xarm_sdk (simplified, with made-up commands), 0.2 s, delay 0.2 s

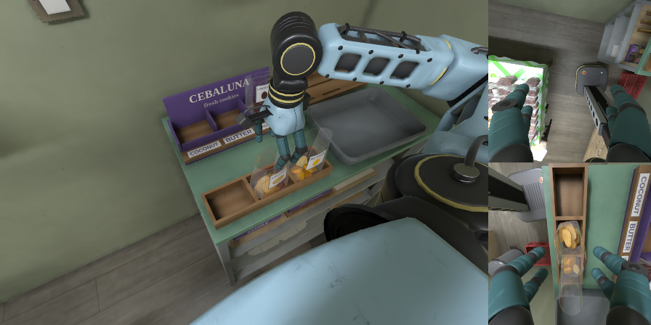R 322 -283 1038, 0 0 -100, 99 -16 0, 68, tips 19 -42 131, 19 42 131, -19 42 131, -19 -42 131. L 329 319 1221, 0 0 -100, 0 -100 0, 112, tips 19 66 131, 19 -66 131, -19 -66 131, -19 66 131. Base. Head -36 54. Camera 111 -43 1421, 47 -34 -81, -59 -81 0
right.set_servo_cartesian([322.4, -283.3, 1037.9, -180.0, -0.2, 80.9])
right.set_gripper_position(514)
right.move_thumb(18.7, -42.2, 130.7)
right.move_index(18.6, 41.5, 130.9)
right.move_middle(-18.6, 41.7, 131.0)
right.move_ring(-18.6, -42.1, 131.2)
left.set_servo_cartesian([329.3, 319.0, 1220.7, 179.9, 0.2, 0.0])
left.set_gripper_position(850)
left.move_thumb(18.6, 66.1, 131.0)
left.move_index(18.6, -66.1, 131.0)
left.move_middle(-18.6, -66.1, 131.0)
left.move_ring(-18.6, 66.1, 131.0)
base.move(0.0, 0.0, 0.0)
head.move(-36.1, 54.5)

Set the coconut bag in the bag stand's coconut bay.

right.set_servo_cartesian([321.5, -281.3, 996.5, -179.9, -0.2, 80.9])
right.set_gripper_position(517)
right.move_thumb(18.7, -42.4, 130.7)
right.move_index(18.6, 41.9, 130.9)
right.move_middle(-18.6, 42.1, 131.0)
right.move_ring(-18.6, -42.4, 131.2)
left.set_servo_cartesian([329.5, 319.1, 1220.7, 179.9, 0.1, 0.0])
base.move(-0.1, -0.2, 0.0)
